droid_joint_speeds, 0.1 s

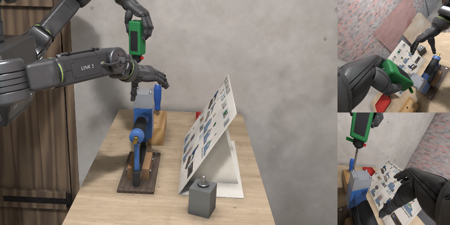R joints 113 51 -105 113 93 -28 35, 522 -50 1094, 7 47 -88, 77 54 35, 81, tips 13 -10 103, 18 89 104, 3 90 105, -11 90 102, -24 88 86. L joints 146 42 -110 105 111 -69 42, 469 111 1224, -1 -4 -100, -94 34 -1, 36, tips 11 -18 104, 18 -65 105, 4 -66 105, -11 -56 101, -23 -60 92. Torso joints 676. Base. Camera 661 -1251 1463, -6 94 -34, 100 7 2

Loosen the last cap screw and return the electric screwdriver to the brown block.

[0.00, 0.00, 0.00, 0.00, 0.00, 0.00, 0.00, 0.00, 0.000, 0.000, 0.000, 0.000, 0.000, 0.000, 0.000, 0.000, 0.000, 0.000, 0.000, 0.000, 0.000, 0.000, 0.000, 0.00, 0.00, 0.00, 0.00, 0.00, 0.00, 0.00, 0.74, 0.000, 0.000, 0.000, 0.000, 0.000, 0.000, 0.000, 0.000, 0.000, 0.000, 0.000, 0.000, 0.000, 0.000, 0.000, 0.000, 0.000, 0.000, 0.00]
